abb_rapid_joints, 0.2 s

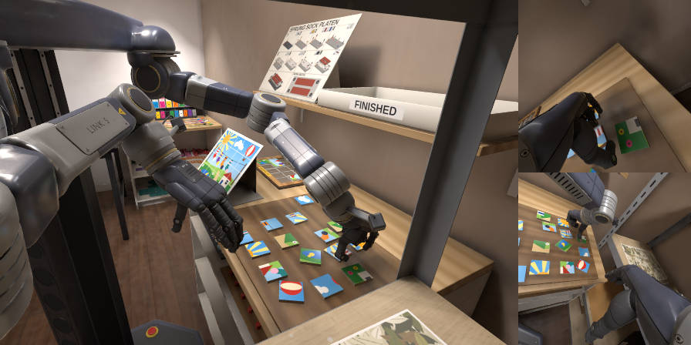R joints 32 77 -95 136 40 -103 98, 343 -81 174, 0 0 -100, 100 0 0, 96, tips 15 -12 123, 21 106 124, 4 106 125, -13 107 122, -28 104 102. L joints 8 73 -98 53 43 -80 104, 628 113 33, -1 1 -100, -69 -73 0, 36, tips 16 -11 112, 15 -82 113, 6 -44 74, -10 -40 66, -21 -39 59. Torso joints 623. Base. Camera 535 -444 458, -23 89 -39, 97 26 1
T_ROB_R: MoveAbsJ [31.5,77.3,-95.4,135.8,40.5,-102.9,98.2], vmax, fine, tool0;
T_ROB_R: g_MoveTo 96.0;
T_ROB_R: Set_thumb [15.0,-12.0,123.1];
T_ROB_R: Set_index [21.1,105.7,124.2];
T_ROB_R: Set_middle [3.9,106.3,125.3];
T_ROB_R: Set_ring [-12.5,106.7,121.6];
T_ROB_R: Set_little [-28.1,104.4,102.2];
T_ROB_L: MoveAbsJ [7.7,72.5,-98.4,53.4,43.0,-79.9,103.9], vmax, fine, tool0;
T_ROB_L: g_MoveTo 36.5;
T_ROB_L: Set_thumb [15.6,-11.5,112.0];
T_ROB_L: Set_index [15.1,-82.2,112.8];
T_ROB_L: Set_middle [6.2,-43.6,74.2];
T_ROB_L: Set_ring [-10.1,-40.1,66.1];
T_ROB_L: Set_little [-21.2,-39.1,59.4];
Set_torso [623.3];
Set_base [0.0,0.0,0.0];

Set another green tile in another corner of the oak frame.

T_ROB_R: MoveAbsJ [31.5,77.2,-95.6,135.8,40.3,-102.8,98.3], vmax, fine, tool0;
T_ROB_L: MoveAbsJ [4.7,72.6,-98.6,52.7,42.6,-76.2,100.3], vmax, fine, tool0;
T_ROB_L: g_MoveTo 36.6;
T_ROB_L: Set_thumb [15.5,-11.4,112.0];
T_ROB_L: Set_middle [6.2,-43.7,74.1];
T_ROB_L: Set_ring [-10.2,-40.0,66.2];
T_ROB_L: Set_little [-21.6,-38.9,59.4];
Set_torso [624.4];
Set_base [0.0,-0.2,0.0];
